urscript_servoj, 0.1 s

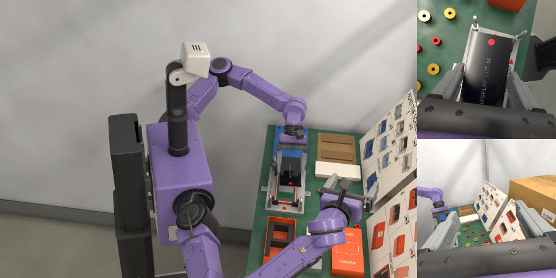R joints 119 98 101 103 130 69 -66, 449 -377 422, 64 76 -7, 76 -63 15, 94. L joints 117 46 68 107 111 78 -79, 452 76 106, -14 -48 -87, -96 28 0, 73. Torso joints 566. Base. Camera -98 -1337 1325, 14 79 -59, 98 -18 0
servoj([2.0726, 1.7073, 1.7662, 1.7966, 2.2640, 1.2077, -1.1436]) # right
rq_move(0) # right
servoj([2.0476, 0.8058, 1.1955, 1.8595, 1.9287, 1.3589, -1.3837]) # left
rq_move(57) # left
set_torso([0.566])
set_base([0.000, 0.000, 0.0000])

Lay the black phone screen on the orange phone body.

servoj([2.0724, 1.7065, 1.7662, 1.7968, 2.2638, 1.2069, -1.1428]) # right
servoj([1.9812, 0.7936, 1.1772, 1.8799, 1.9175, 1.3024, -1.4228]) # left
rq_move(84) # left
set_base([0.000, 0.000, -0.0006])
